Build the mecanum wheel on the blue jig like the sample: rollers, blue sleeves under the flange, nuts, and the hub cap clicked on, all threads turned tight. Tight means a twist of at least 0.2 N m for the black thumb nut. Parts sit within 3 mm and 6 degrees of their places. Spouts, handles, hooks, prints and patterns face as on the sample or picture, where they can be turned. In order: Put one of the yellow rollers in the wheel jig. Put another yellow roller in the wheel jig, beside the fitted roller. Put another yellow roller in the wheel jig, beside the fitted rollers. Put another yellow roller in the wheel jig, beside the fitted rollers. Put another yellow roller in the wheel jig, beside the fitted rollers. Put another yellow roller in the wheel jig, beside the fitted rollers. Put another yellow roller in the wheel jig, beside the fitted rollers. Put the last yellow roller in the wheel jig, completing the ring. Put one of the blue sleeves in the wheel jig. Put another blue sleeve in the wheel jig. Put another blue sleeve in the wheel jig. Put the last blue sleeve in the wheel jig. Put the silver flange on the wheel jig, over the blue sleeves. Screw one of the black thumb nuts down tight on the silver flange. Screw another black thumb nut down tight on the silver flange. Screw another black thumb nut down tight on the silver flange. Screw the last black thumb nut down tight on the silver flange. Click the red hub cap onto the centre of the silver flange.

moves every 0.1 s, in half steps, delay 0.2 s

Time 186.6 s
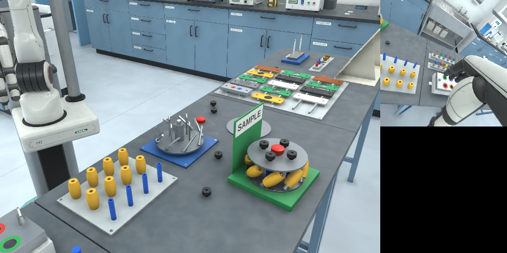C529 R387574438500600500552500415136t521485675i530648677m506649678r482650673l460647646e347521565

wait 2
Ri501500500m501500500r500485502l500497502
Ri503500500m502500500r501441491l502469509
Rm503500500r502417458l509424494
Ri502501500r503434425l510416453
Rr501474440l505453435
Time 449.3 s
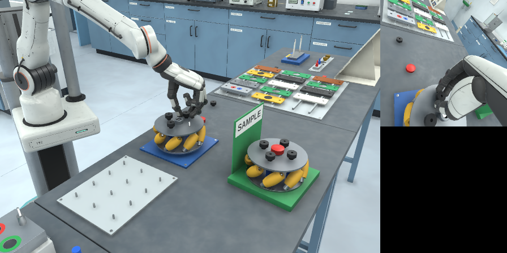C529 R496627503499600501598500520018t520542676i534581678m509582678r486557592l470556584e379526534

R496496498498542498500t509530490m499483492r500501496
R498498498498542500500r500501496l500501497
R498498498498540500500t512530490r500501496l500501497
R498498498498538500500
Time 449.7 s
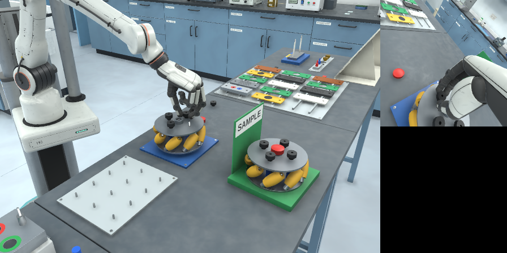C529 R496627503500600501599500487015t515545676i534580678m509583678r486558587l470557578e374524539

R496498498500538500500t515530490m499482491r500501496l500501497
R496498496500540502500
R496498496498544502500t518530490m498481491r499501497l500501497
R496498498498548502500
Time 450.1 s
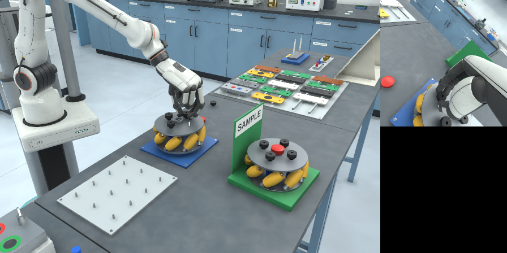C529 R496627503500600501591500459015t513545676i534579677m510583679r486559582l469558575e372523541

R496498498498548500500t518530490i497487495m498480490r499502499
R496498498498548500500
R496496500500544502500
R496496500500538502500t519530490i496486494
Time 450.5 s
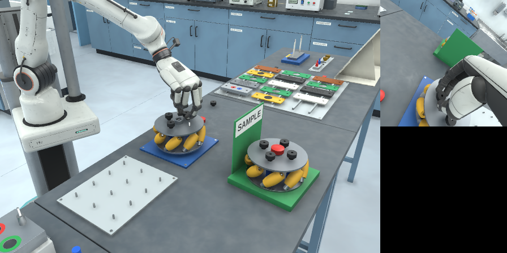C529 R496627502501600500573500432014t514545676i534580678m509582678r486560579l469559572e374524543

R496498500498528502500
R498498500498518502500t521530489
R496496500500510500500
R496496500500506500500
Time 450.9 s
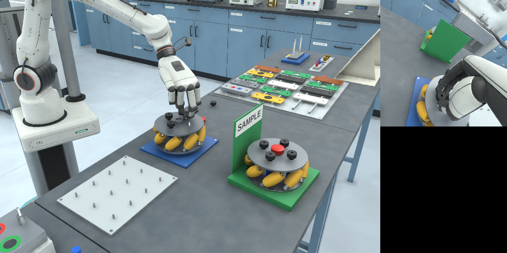C529 R496627502500600500553500415014t514545676i535579677m510582678r485561579l469559572e378525544

Rt522530489i495485494
hold
Rt515524493i496487496m498485493
Rt506510498i499495498m499494497
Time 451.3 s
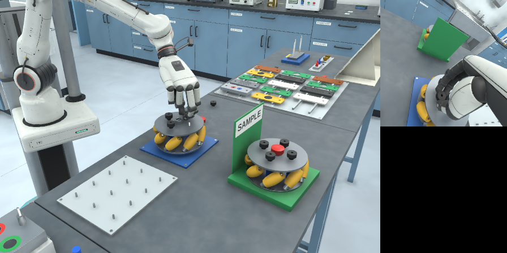C529 R496627502500600500550500413014t515545676i535580678m510582678r485561579l469559572e379525544

R498496500t499500500i501500500m500501500
Rt500499500i500501500
Rt501499500i500502500m500501500
Rt501498499i500502499m500501499
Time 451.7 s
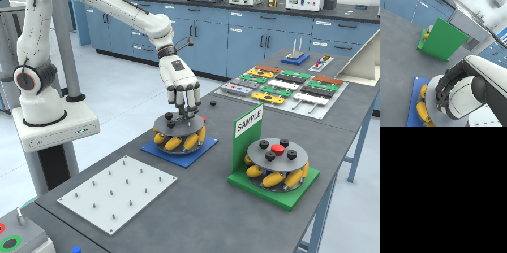C529 R496627502500600500550500413017t515544676i535581678m510583679r485561579l469559572e379525544

Rt502496499i500506499m500505499r500499501l500499501
Rt504493500i500511500m500510499r500500505l501498505
Rt505496501i499509501m499508500r500498505l501498504
R498496500r500498509l501498508
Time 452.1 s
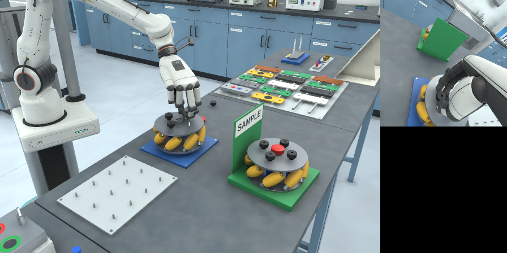C529 R496627502500600500549500413023t515541675i535584677m510586678r485560580l469559572e379525544

R496478500t502502501i499502500l500499505
R498456502502498500500i499501500r500499507l500500504
R503454516504490502500t501501500r500500503l501500502
R510468529506480506500r500500503l501500502
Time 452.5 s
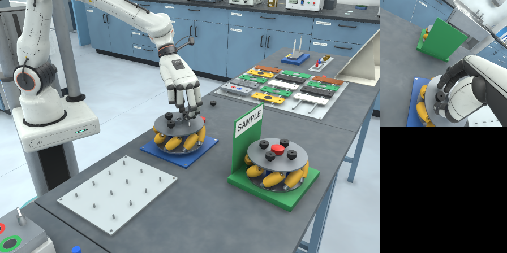C529 R496625502500600500549500413035t520537676i534594678m509594678r486558589l469556581e379525544

R517490543507472510500l501500502
R521506549509468509500
R522514553509464507500l501499501
R520512553508464505500
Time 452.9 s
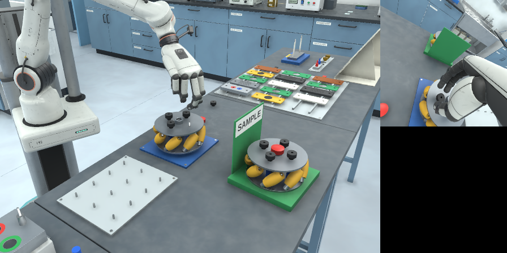C529 R498619508496600503560505420034t521538676i534594678m509594678r486557594l469556583e378525545

R520514555508464503500
R520514553508464503500
R520514553508462501500
R520514555508464499500
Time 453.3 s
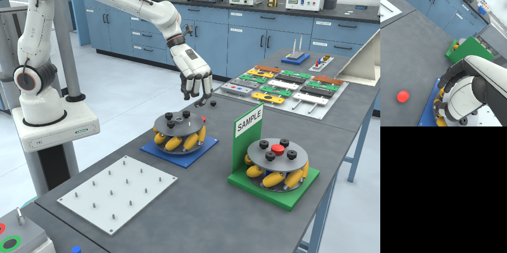C529 R503622520488599506578513439034t521538676i534594678m509594678r486557594l470555584e382526545

R520512555508464497500
R520514557508462497500
R520514557506462498500
R518514557506464496500
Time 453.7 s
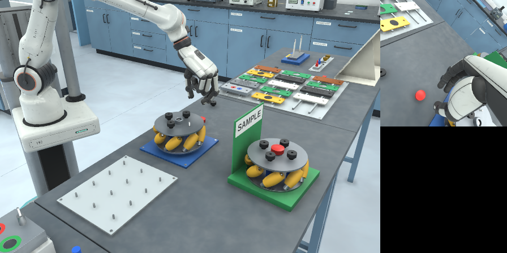C529 R507625532485599507592517464034t521538676i534594678m509594678r486557594l470555584e386527545

R518514557506464494500
R518516557505464492500
R518516559503464492500
R518516559503464492500
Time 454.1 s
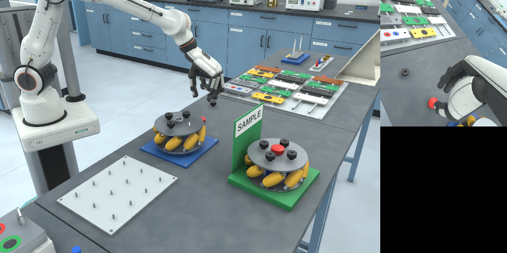C529 R512629544485599506598516492034t521538676i534594678m509594678r486557594l470555584e390530546

R520514559503464490500
R518514559503466488500
R516516561503466486500
R518518561501466486500
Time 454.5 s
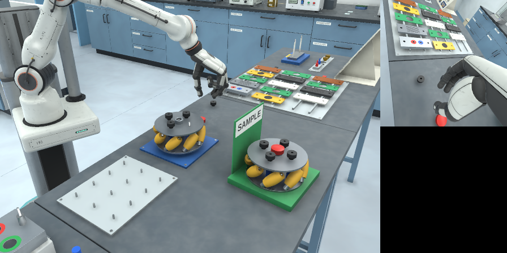C529 R517632557489599503597510520034t521538676i534594678m509594678r486557594l470555584e395532547

R518518559501468484500
R516520555501470484500
R508526536501480490500
R503534518
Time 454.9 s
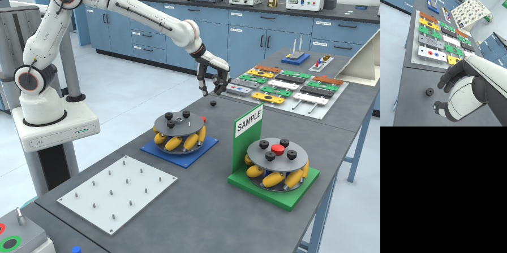C529 R522636570498600501590501544034t521538676i534594678m509594678r486557594l470555584e399535549

R498526504502498498500
R498510500502500498500
hold
hold
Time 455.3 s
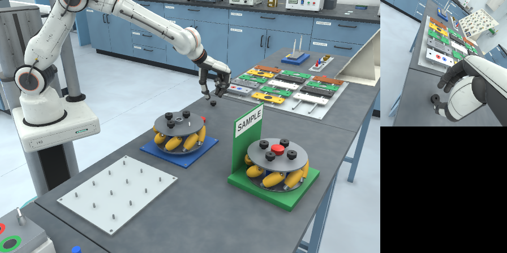C529 R524643575502600501585497553034t521538676i534594678m509594678r486557594l470555584e402537550

R496514500
R496530500
R496536500
R498528500
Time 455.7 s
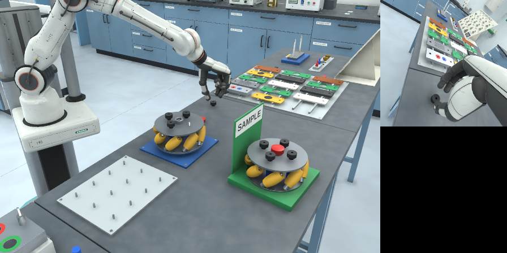C529 R524644575503600502585496553034t521538676i534594678m509594678r486557594l470555584e402537550

R498514500
hold
hold
Rt500502500i500497500m500497500
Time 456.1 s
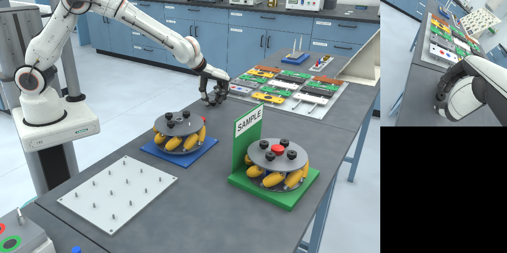C529 R524650575503600502585497553034t521538676i534594678m509594678r486557594l470555584e405539550

Rt500504500i500495500m500495500
Rt500504500i500495500m500495500
Rt500504500i500495500m500495500
Rt500504500i500495500m500495500
Ri500495500m500495500
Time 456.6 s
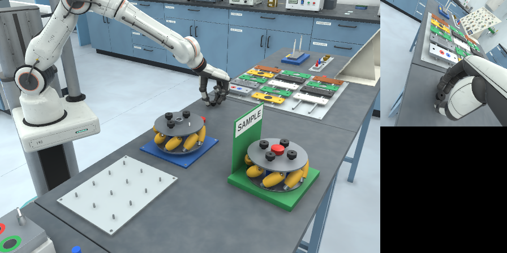C529 R524650575503600502585496552026t521542676i534590678m509589678r486557594l470555584e405539550

Rt500499500i500494500m500499500
Rt500501500i500499500m500499500
Rt501507499i499498499m500497499r500500498l500500499
Rt501513497i499497498m500495498r500500496l501500496
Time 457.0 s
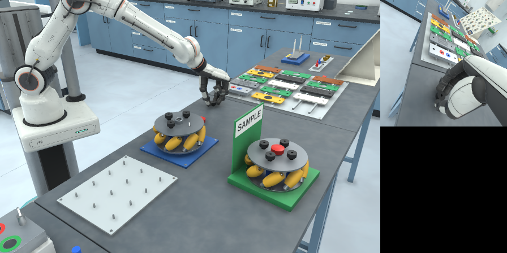C529 R524650575503600502585496552020t521543677i534584679m509585678r486557594l470555584e404539550

R498496500t501510497r500500496l501501496
R498474496t501510497i499495498m499495497r500500496l501501496
R495450488500498500500r500500496l501501496
R487436461500494500500m500495498r500501496
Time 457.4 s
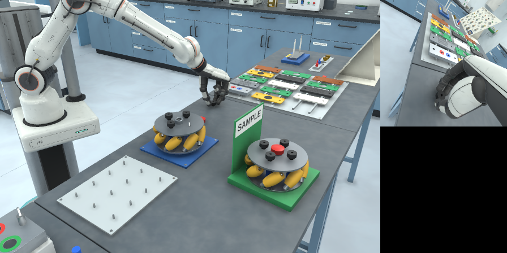C529 R524650575503600502585496552018t522545676i534585678m509585678r486557591l470556581e404539550

R477438431500488500500t500510497r500501496l500501497
R474440412500486500500t500512497i499494498m500494498r500501496l500501497
R472446406500486502500t500513496i499493498r500501496l500501497
R471450402500484502500t500514496m499493497r500501496l500501497
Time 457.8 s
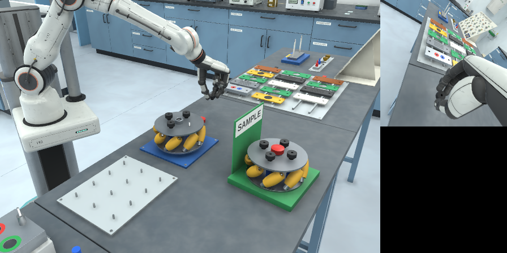C529 R522638567504600502582496556018t522545676i534584678m509585678r486558586l470557576e399535547

R469458400500484502500r499501497l500501498
R469460398500484502500r499502498l500501499
R469464398500484502500
R469466396500484504500
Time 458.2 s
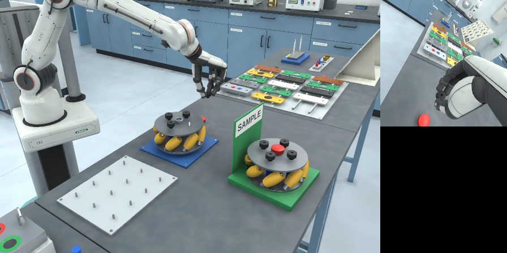C529 R516628546504600502576495565017t521546676i534584678m508584678r486559581l469559573e395533540

R469466394500484504500
R469468396500484502500
R467472396498484502500
R467478396498484502500
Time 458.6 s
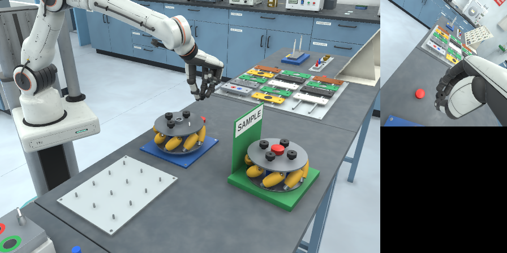C529 R509620524503600503567495574017t521546676i534584678m508584678r486560580l469559572e394534531

R469486394500482504500
R469496396500484504500
R472508406500486502500
R480522441498490502500
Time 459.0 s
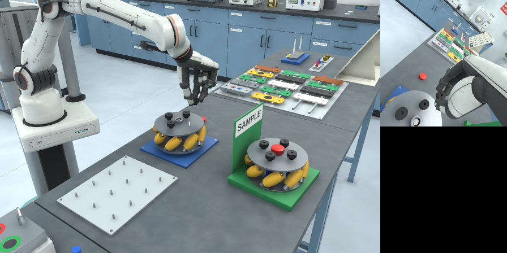C529 R502615502503600503557496582017t521546676i534584678m508584678r486560580l469559572e397539521

R488532473
R496524496
hold
hold
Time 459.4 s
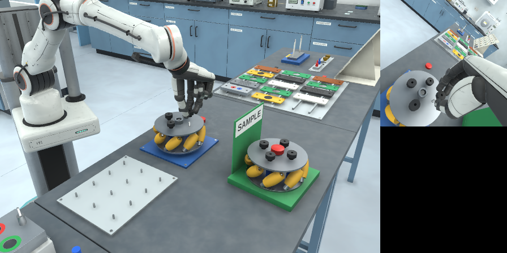C529 R498619488502600503551496586017t521546676i534584678m508584678r486560580l469559572e400544514

hold
R496506498
R494516498502498500500
R496518500
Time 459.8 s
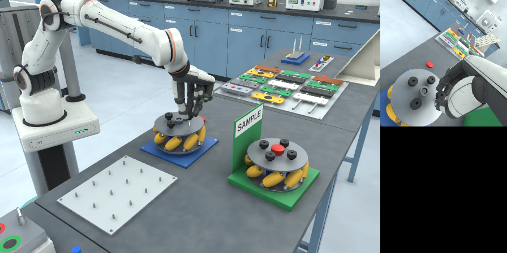C529 R498621488501600503551497586017t521546676i534584678m508584678r486560580l469559572e400545514

R498514502
R496506502
R496502500
hold
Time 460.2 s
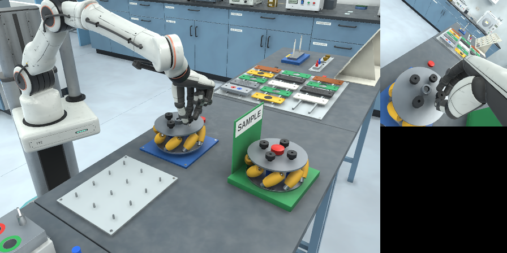C529 R498624488501600504551496586017t521546676i534584678m508584678r486560580l469559572e401546513

hold
R498502502500506500500
R496508502500514500500
R496506500500518500500
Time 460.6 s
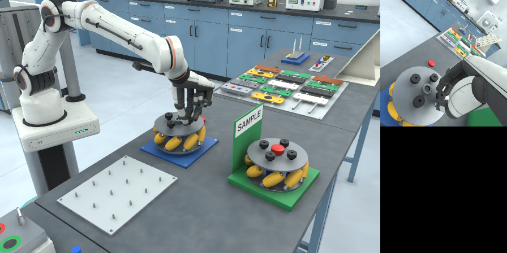C529 R498625488501600504551496586017t521546676i534584678m508584678r486560580l469559572e401546513

R496500500500522500500
R496502502500528500500
R496502502500532498500
R496500500498534498500
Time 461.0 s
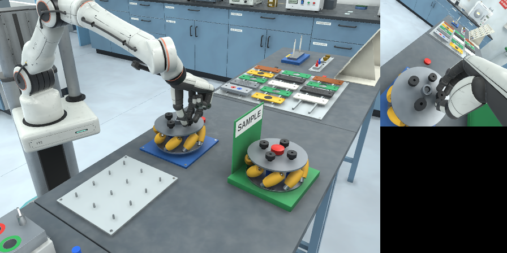C529 R498626488501600504563496577017t521546676i534584678m508584677r486560580l469559572e398543515

R496500500498536500500
R496502502500536500500
R496500502500534498500
R496500502498532498500
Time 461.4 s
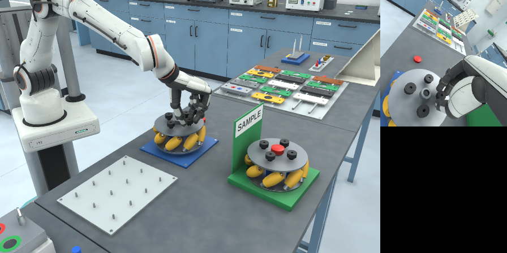C529 R498626488502600503581497558017t520546676i534584678m508584677r486560580l469559572e392536519

R496500502498530498500
R496500500498522498500
R496500500500516500500
hold
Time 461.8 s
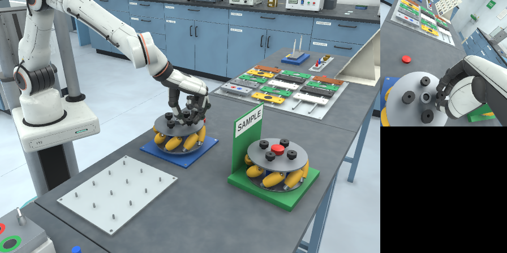C529 R498626488503600502592496538017t520546676i534584678m508584677r486560580l469559572e386532524

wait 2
Rt501507498i499496499m500497499
R498500502t499500500i500499500m500499500
R500500502500500498500t500499500i500501500m500501500
R502498504t500499500i500502500m500502500
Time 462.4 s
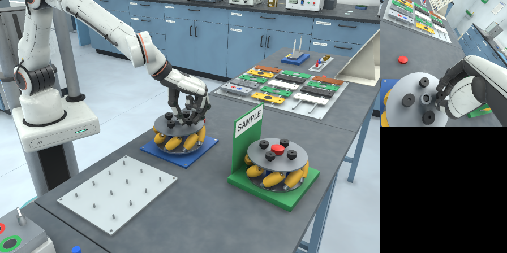C529 R498626488503600502594496533017t520545676i534584678m508584677r486560580l469559572e385530525

R502496506500500496500t500499500i500503500m500503500
R507494508t500499500i500503500m500503500
R509492509502500496500t501494499i500510500m500509500r500499502l501498504
R511492509502500494500t502488499i500515500m500515500r500497509l500498504
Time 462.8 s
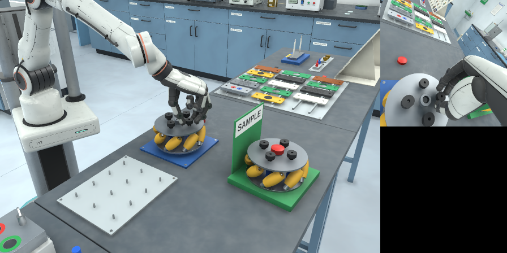C529 R499626488505600502594495533024t519541677i534586678m508587678r486560580l469559572e384530526

R511492509502500494500t504487499i500515500m501514500r500498508l501498508
R509490511502498494500t504490499r500499504
R507492522r500500503l500500504
R508494530500496498500t500502500r500500503l500500502
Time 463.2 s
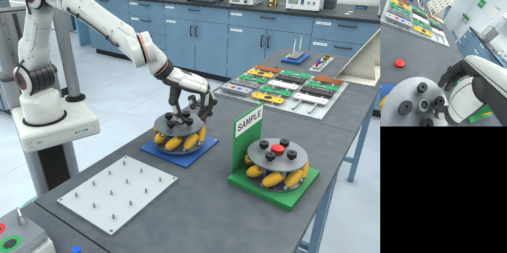C529 R501625490508600503594492533053t521526676i534601678m508601677r486557587l469557578e385530526

R514496527500494500500t499505501r500500503l500500502
R521498519500494500500t500507501r500500503l501500502
R524500506502494500500t502512500r500500503
R528504496502494498500t502518500l501499501
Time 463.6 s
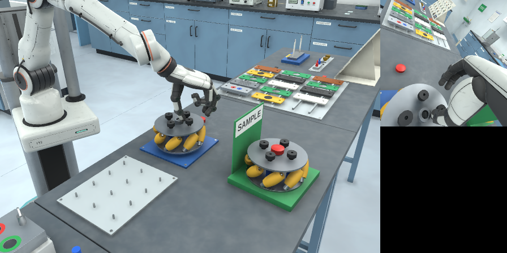C529 R504624495509600503593490536066t520517676i534604678m509604677r486557591l469556582e386530527

R527504484502494498500t501524499
R523504478502492498500t497530499l500499501
R516502471502492496500t493535498
R508502467500492496500t491538497
